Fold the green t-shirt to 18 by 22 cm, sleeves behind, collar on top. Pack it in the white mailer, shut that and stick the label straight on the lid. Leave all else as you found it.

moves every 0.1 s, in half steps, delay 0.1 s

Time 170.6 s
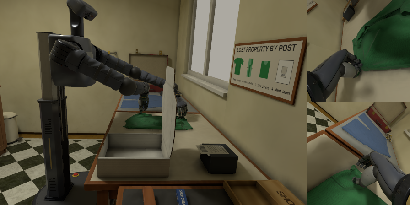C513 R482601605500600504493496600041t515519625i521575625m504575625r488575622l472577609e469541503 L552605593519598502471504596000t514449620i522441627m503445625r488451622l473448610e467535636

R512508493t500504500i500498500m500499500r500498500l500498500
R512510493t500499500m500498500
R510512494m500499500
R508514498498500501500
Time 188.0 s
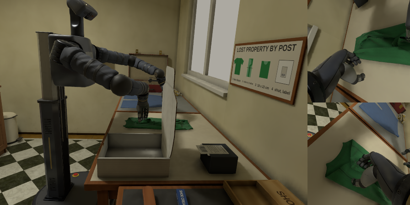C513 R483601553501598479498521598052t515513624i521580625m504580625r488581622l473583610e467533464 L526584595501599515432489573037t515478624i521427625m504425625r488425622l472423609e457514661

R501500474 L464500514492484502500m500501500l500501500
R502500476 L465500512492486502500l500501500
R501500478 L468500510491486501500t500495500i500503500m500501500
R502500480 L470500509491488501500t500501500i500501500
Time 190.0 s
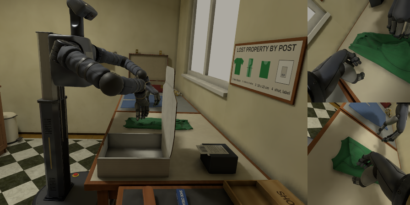C513 R482593541498599486521514597043t515519624i521576625m504577625r488576622l473578609e460531448 L497585595499600497412500547032t515476624i521429625m504429625r488428622l472426609e437518676

R490498499509528499500i500499500m500499500r500501500l500501500 L461506486495490499500
R489500497509528499500t500499500m500498500r500501500l500501500 L464508487496490500500
R487500498507528500500e483512484 L467508487495490499500
R487500498507530500500t500501500i500498500m500498500r500499500l500499500e483514487 L468508486496490498500
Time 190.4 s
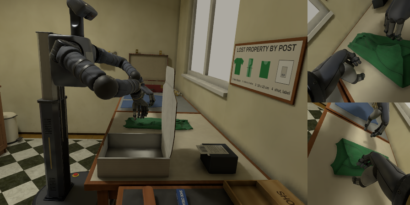C513 R480593541496600493538508592042t515519624i521576625m504576625r488576622l472578609e456533445 L490586593500600493409503540033t515477624i521429625m504429625r488428622l472426609e435520677

R487500498509530499500t500505500i500498500m500499500e478518487 L468508486496492498500
R487498498509530499500t500502500i500498500m500498500r500498500l500498500 L471508487496492498500
R486500499509532499500t500506499i500497500 L473508486497492499500
R486500499509532499500t500500499i501500500m501500500r500498500l500498500 L472510484496492500500
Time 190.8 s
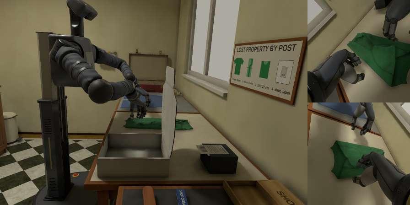C513 R477593541495600500558502581037t515522624i521573625m504574625r488574622l472576609e452537442 L484588590502600490406506534033t515477624i521429625m504429625r488428622l472426609e433523677

R486500499507530500500t500499500i500499500m500499500 L472512484495492499500
R486500499507530500500m500501500r500498500l500498500 L472512484496492498500
R484500500506532499500t500505500i500497500m500499500r500499500 L472512484497492499500
R486502499508532498500t500501500i500499500m500498500r500499500 L469514484497494499500
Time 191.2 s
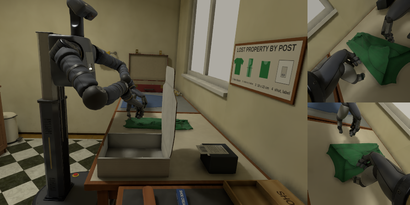C513 R473593541497600508578497563035t515523624i521571625m504574625r488572622l472574609e445545441 L477591586504599487404507527033t515477624i521429625m504429625r488428622l472426609e432529676

R482506501508532498500t500506499i500497499 L466518483496492498500
R481512504507532496500t500498500i500501500 L463522481496492498500e502528487
R480522510509532495500i500501500 L463526478498492497500
R480534514509530495500e473548525 L467532480499494498500
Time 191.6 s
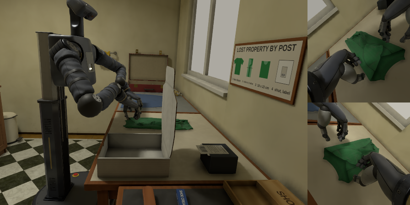C513 R470594542502599514589492544031t515525624i521570625m504571625r488572622l472574609e441552443 L470595582506599485403510522033t515477624i521429625m504429625r488428622l472426609e431533674

R486538511505520497500 L476536484
R492538507 L489536490500498500500
R498532504 L498532497
R499526503 L499526498
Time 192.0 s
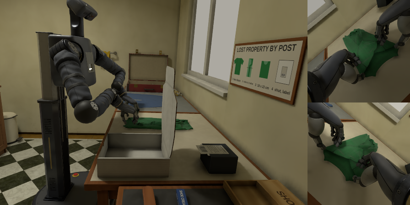C513 R468602544506598517594489533033t515523624i521571625m504571625r488572622l472574609e436559447 L466602579507599485402510519033t515477624i521429625m504429625r488428622l472426609e431541671

R498514501500500500500 L500514500
L500504500
L500500500
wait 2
R500504500 L500502500
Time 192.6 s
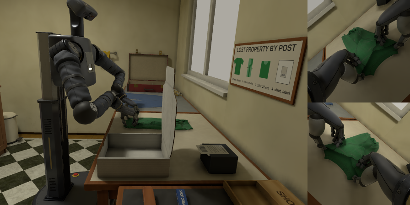C513 R468605544506598517594489533033t515523624i521571625m504571625r488572622l472574609e435561447 L466605579507599485402510519033t515477624i521429625m504429625r488428622l472426609e431542670

R501506502
R501508502 L500504500
R501506502r500497500l500497500
R500508500t500505500i500498500m500499500r500495500l500495500 L499502498
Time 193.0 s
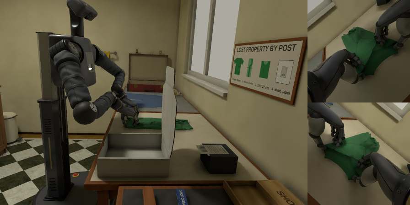C513 R468606545506598517594489533033t515523624i521571625m504571625r488571622l472574609e434561447 L466606579507599485402510519033t515477624i521429625m504429625r488428622l472426609e431542670

R500508500t501510498i500496499m500498499 L499502498
R500510500t501512498i500494499m500497499r500497500l500497500 L500504500
Rt500506499i500497500r500497500l500498500
Rt500500501l500498500 L500502500
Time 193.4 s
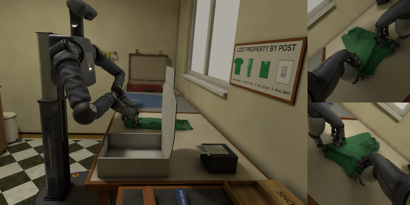C513 R468607545506598517594489533020t516533622i521566624m504569624r488567622l472569609e434561447 L466606579507599485402510519033t515477624i521429625m504429625r488428622l472426609e431543670

Rt499497501m500499501r500497500l500497500 L500502500
R497508499t499497501m500498501r500497500 L502502499
Rr500497500l500498500 L502502499
Rt499497501r500497500l500498500
Rt499496501 L500504500
Lm500499500
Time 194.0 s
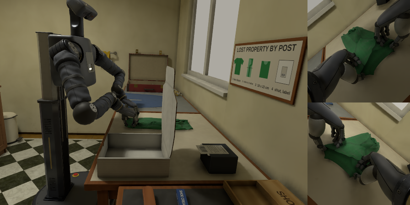C513 R469607545507598517594488533020t516532623i521566625m504567625r488564622l472564609e434561448 L466607579507599485402510519033t515477624i521429625m504429625r488428622l472426609e431543670

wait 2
R497510499498500504500 L502504499499500503500
R497510499497500507500 L502504499500500504500t500501500
R499510498498500508500t500496501i500501501 L502502499500502504500t501496499i500501500m500501500r500506500l500506500
Rt500495501i500502501m500501501r500502500l500503500 L502502499t501486497i500506499m500503499
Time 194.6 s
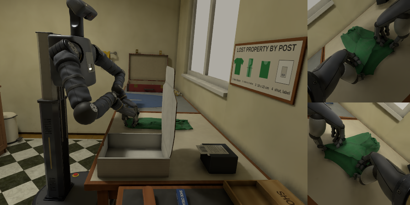C513 R468607545505599516594490533020t515531623i521566625m504567625r488563622l472564609e435561448 L466607579506599485402509519033t515477624i521429625m504429625r488428622l472426609e431543670

R496508498t499495501m500502501r500505500l500507500 L502504499t502477494i500511498m500505499
Rt499495501i500502500r500506500l500507500 Lt502479493i500511497m500506498
Rt499495501i500502500m500502501r500506500 Lt501490497i500506499m500505500r500502500l500503500
Ri500502500r500505500 L500504500t500502501i500501500r500503500
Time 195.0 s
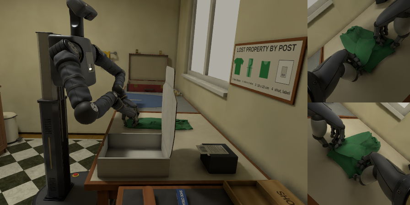C513 R468607545503599516594491533024t515528624i521568626m504568625r488567621l472570609e435561448 L467607578505599485402508520006t517457619i521439623m504433624r488434622l472432609e431543670

Rt499494501m500502501 Lt499507503i500499501m500501501r500503500l501503500
Rt499494500 Lt499507503m500501501r500503500l501503500
Rt499494500r499501500 L500506500t499507503i500498501
Rt499494500m500502501 Lt499505502i500498501m500500501r500502500l500502500
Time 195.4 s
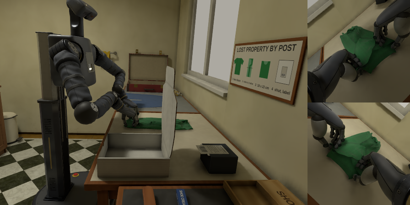C513 R468607545503599516594492533027t515527624i521569626m504568625r488571621l472571609e435561448 L467607578505599485402508520010t516461621i521438624m504435624r488437622l473435609e431543670

Rt500502500i500498499m500500501r500493500l500494500 Lt500504501r500501500l499500500
R500508500t501513498i500493499m500498500 L500506500t500505501i500497501m500499501r500498500l500497500
Rt502522494i499489497m500495498 Lt500507501i500496500m500498501r500494500l500494500
Rt502523492i499488497m500494498r500497500 Lt499507501i500496500m500497501r500494500l500494500
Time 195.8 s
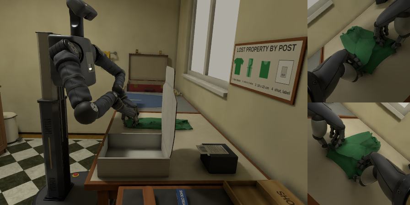C513 R468607545503599516594492533024t515528624i521567625m504568625r487567622l472567610e435561448 L467607578505599485402508520016t516467623i521436625m504436624r488438622l472436609e431543670

R499508498t501511496i500494498m500496499r500496500l501498500
Rt499498502i500500501m500498501r500496500 Li500498501m500496502
R497508499t499494503i500501501m500500501l500497500 Lt500504501
Rt499493503m500500501r500497500 Lm500496503
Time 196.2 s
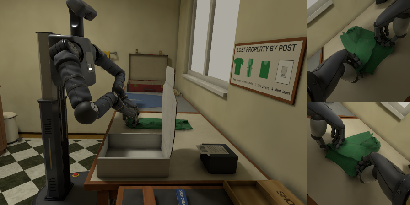C513 R469607545504599516594491533003t516543620i521559624m504563624r488563621l473564609e435561448 L467607578505599485402508520023t515472624i521433625m504435624r488433622l472430609e431543670

Rt499494502i500502501 Lt500498500i500502500m500498502r500505500l500506500
R499510498t499493502i500503501m500501501r500500501l500502500 L503506501t501488497i500507498m500501500
Rt499492502i501505501m500502501r500503500l500505500 Lt502480494i499510497m500503499r500505500
Rt500492502r500504500l500505500 Lt501485496l500502500
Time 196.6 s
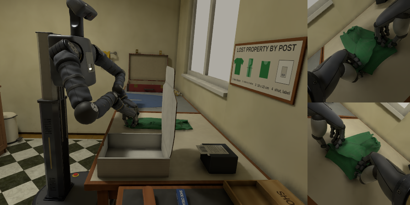C513 R469607545504599516594491533012t515535623i521562625m504563624r488562621l472564610e435561448 L467607578505599485402508520009t516462622i521439624m504436624r488437622l472436609e432543669

Rt500494502i500502501m500501502r500502500l500502500 Lt501486495i500507498m500504500r500502500
Ri500501501r500502501 Li500507498l500502500
R500510500t500497501i500501500m500503501r500497501l500495500 L500506500t501488495i500509498m500505499r500502500
Rt500508498i500495499m500499500r500495500l500494500 L502506499t501488495m500505499r500502500l501502500
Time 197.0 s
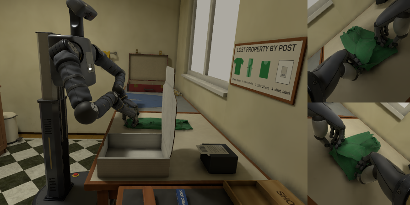C513 R469607545503599516594491533014t516534624i521563625m504563624r488564621l472566610e435561448 L467607578505599485402508520003t517457621i521440624m504437624r488439622l472437609e432543669

Rt501517494i500491497m500497499 Lm500505499r500502500l500502500
R499508498t502521492i499489496m500496499 Lt500490497m500504500r500502500l500502500
R497508499t502516493i499491497m500496499 Lt501487495i499510497m500505500r500502500l500502500
L500506500t501486494m500505499
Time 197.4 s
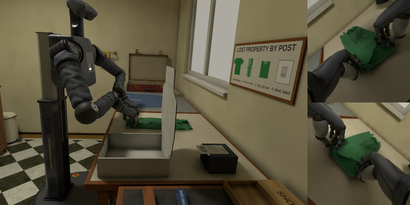C513 R469607545503599515594491533000t516544620i520559624m504560623r488560621l472561609e435561448 L468607578505599485402508520002t517457621i521440625m504439624r488442622l472440609e432543669

R499510498r500498500l500499500 L501508502t501485493i499512496m500506499r500502500l500502500
Rt502513495i500491497m500497500 L501508502i500512496
Ri500490497l500499500 L501506502
R500510500m500496499r500498501l500499500 Lt501484493i500512496r500501500l500501500
Rt502514494i499489496r500497500l500498500 L501508502m501506499r500502500
Ri499488496m500496499 Li499513496
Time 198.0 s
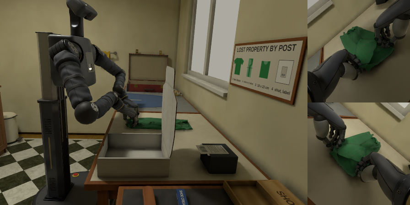C513 R469607545504599516594491533000t516545621i521559625m504559623r488558621l472560609e436561449 L468607578505599485402508520001t517457622i521441625m504441624r488444622l472442609e432543669

R499510498r500497499 L501508502m501506498l500501500
Rm500496499 Lt501483492i499513495
R499508498t502515493 Lt501482492l500501500
L500506500
R499510498l501499500
hold
Rm500496499 Lr500501500
hold
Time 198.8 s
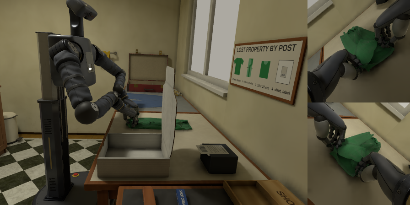C513 R469607546503599516594491533000t516545621i520559625m504558623r488556621l473557609e436561449 L468607578505599485402508520001t517457622i521441625m505442624r488446622l472444609e432543669

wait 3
R496508498 L497504502501498502500
R492504498499502505500 L494502501500498504500
R486502497 L488500500501498506500m500506498
R482498497497500507500t502516493 L484496500501498506500
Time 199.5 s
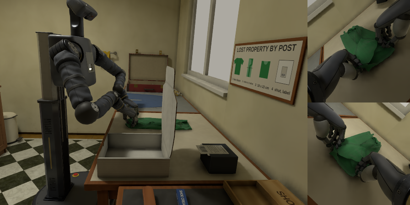C513 R468607545502599515594493533000t516545621i520559625m504559624r488556621l473557609e436561449 L467607578503599485402506519001t517457622i521441625m505442624r488446622l472444609e432543669

R477494497496500509500m501495499 L478494502501500506500
R475492497497502511500i500487496 L475492501502500508500t501485494i499512496m500505498l500501500
R473490498499502510500i500487495r500499500l500499500 L472492500502500511500t500492497i499508497m500503499
R473492498498500508500t502517492i500486495 L474490499502500511500t499495498i500507498m500502499
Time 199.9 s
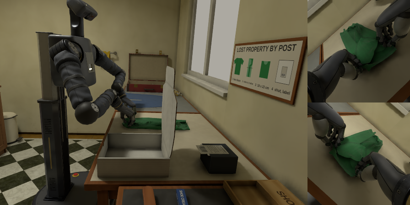C513 R463605545496599513595500532000t516545622i521559625m504558625r488555620l473557609e436562449 L462605578498599486402501519001t517457622i521441625m504442625r488446622l472444609e432543669

R480492498497500507500m500494498 L481490500502500508500
R490488499499500505500r500499500 L490488499500500504500
R499484498498500504500 L497486499
R502484499 L502482499501500502500
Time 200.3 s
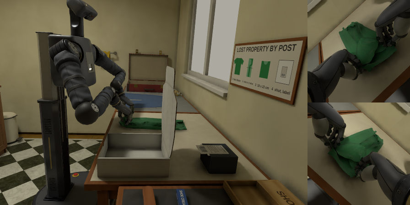C513 R460602544491599512595505532000t516545622i522559625m504558625r488554621l473556609e436561449 L459602578493599487402496519002t516459622i521442625m504442625r488446622l472445609e432542670

R503480501r500499500l500499500 L503480501t500493498
R504478500e514488501 L504478500
R509474499501500502500 L509474499
R512472500r500499500 L512472500499500503500
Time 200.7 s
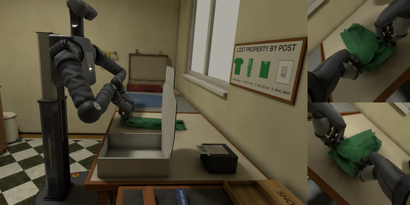C513 R461597544490599512595505532000t516545622i522559625m504558625r488553621l473555609e439559450 L460597578493599488402495519002t516459623i521442625m504442625r488446622l472445609e434540670

R513474502 L513474502e515480502
R513476502 L514476501
R512480500498500501500r500499500 L512480500
R510486501 L509486499
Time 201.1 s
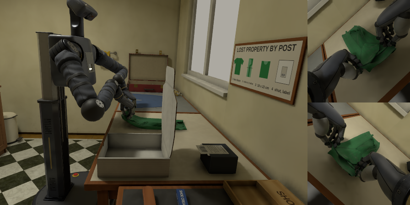C513 R463593544490599512595506532000t516545622i522559625m504558625r488552621l473555609e441558450 L462592578492599488402494519002t516459623i521442625m504442625r488446622l472445609e436537670

R505492501 L504494500
Rr500499500
hold
hold
R504496500t502521490i498484494m500493497 L504494500t500491497i499507498m500503499
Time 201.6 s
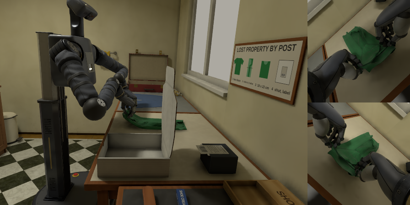C513 R464591544490599511594506532000t516545622i522559625m504558625r488551621l473555609e443557451 L463591578491599488402494519002t516459623i521442625m504442625r488446622l472445609e437536670

R509488499t502522489 L509486499
R516480500 L514480501
R519474500t503523489i499483493r500499500 L520476502t500491496i499508497m500504499r500501500l501501500
R526470501498502501500m501493497 L524470502498500501500
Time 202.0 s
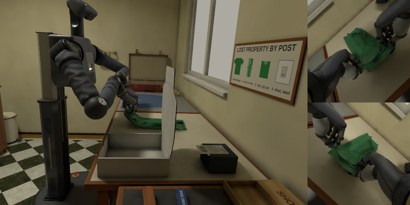C513 R467588544490599511594506532000t515545622i520559625m503557625r488551621l473555609e444556451 L465588578491599487402494519001t516458623i521442626m504442625r488446622l472445609e438535670

R528468500i500482493 L529466501497500502500i500508497
R532468499498502501500m501492496l500499500 L531468500
R532470499498502501500t503523488 L533470501499500503500
R533472501498502501500 L535472500499500503500t500490497
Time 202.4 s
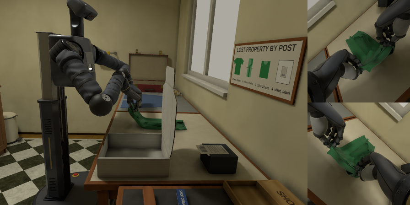C513 R473581544489599510595507531000t516545622i521559626m504558625r488550621l473555609e449553453 L472581579490599486402493519001t516459623i521442625m504443625r488447622l473446609e440530671

R533474501498502501500e523478507 L535474500497500502500
R535476500498502501500 L535478500497500502500
R537478499498502501500 L536480502497500502500
R538480501499502503500 L538480501498500504500
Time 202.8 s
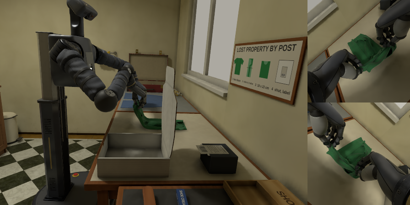C513 R481576544488599509595509529000t516545622i522559626m504558625r488550621l473554609e454549455 L479576578488598484402491519001t516458623i521442625m504443625r488447622l473446609e442527670

R539482500499504503500 L539480500498500504500i499508497r500501500e516482495
R541482499498504504500 L541482499496498505500e516482492
R541482499498504504500 L544482499496498505500
R544482499498504504500 L544484499496498505500
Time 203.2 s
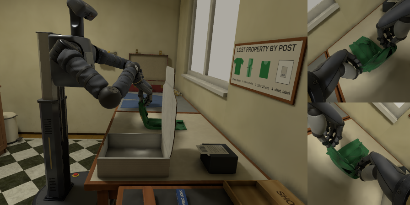C513 R489572544486599508596512527000t516545622i522559626m504558625r488550621l473554609e457546457 L488572578485597482402488518001t516458623i521442625m504443625r488448622l473446609e445523669

R544486499498504504500 L544486499496498505500
R544488499498502504500 L545488501498498504500
R544492499498504504500 L545492501498498504500
R542494500498504504500 L542494500496498505500
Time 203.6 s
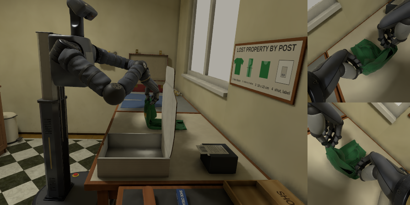C513 R499569544483598507596515524000t516545622i522559626m504558625r488550621l473554609e461542460 L498569578481596479403485518001t516458623i521442625m504443625r488448622l473446609e449522667

R542498500498504504500 L542498500496498505500
R542502500499504503500 L542502500497498507500
R542506500500504504500 L542506500497498507500
R542510500499502505500 L544510499496498505500
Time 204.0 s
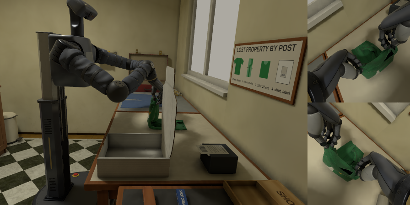C513 R508569544480598506596519521000t516545622i522559626m504558625r488550621l473554609e464540463 L507569578477594476403481517001t516458623i521442625m504443625r488448622l473446609e452522664

R542512500498502504500 L545514501496496505500
R542516500498504504500 L543518502496496505500
R542518500498504504500e512490521 L542520503497496507500e516502481
R542520500499504505500e512490521 L540520501497498507500
